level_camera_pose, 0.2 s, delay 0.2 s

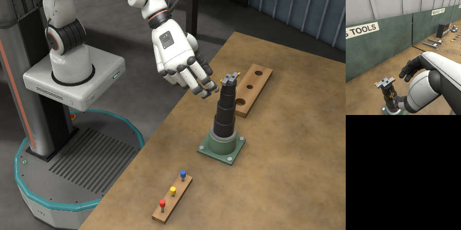R 99 761 914, 60 80 2, 2 0 -100, 57, tips 21 27 177, 34 106 178, 9 105 177, -14 57 93, -31 56 84. Base. Camera 1043, 0 70 71, 100 0 0
R525690478560580502502500400057t500500500i500500500m500500500r500500500l500500500 B500500500

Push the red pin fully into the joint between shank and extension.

R525690478560580502502500400094t500457498i489540499m500457433l501500499
